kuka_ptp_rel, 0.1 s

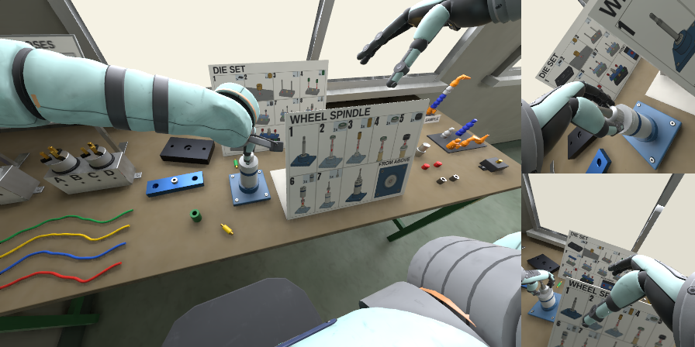R joints 127 119 -77 125 -96 89 -143, 378 -313 385, 12 46 -88, 97 -26 0, 81, tips 13 -10 103, 18 89 104, 3 90 105. L joints 119 27 -91 101 92 -74 106, 456 -116 160, -1 -1 -100, -92 40 1, 30, tips 13 -18 104, 20 -61 106, 6 -61 105. Torso joints 224. Base. Head -19 44. Camera 146 -28 491, 57 -23 -79, -32 -95 5

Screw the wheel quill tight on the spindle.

R: PTP_REL {A1 0.01, A2 -0.10, A3 0.03, A4 0.03, A5 -0.05, A6 0.03, A7 0.11}
L: PTP_REL {A1 2.79, A2 -2.73, A3 -2.10, A4 -2.45, A5 5.33, A6 -3.83, A7 9.31}
L: GRIP(24.8)
L: SET_thumb({thumb_x -0.8, thumb_y -5.3, thumb_z 0.0})
L: SET_index({index_x 0.0, index_y 7.6, index_z 0.0})
L: SET_middle({middle_x -0.1, middle_y 5.2, middle_z 0.0})
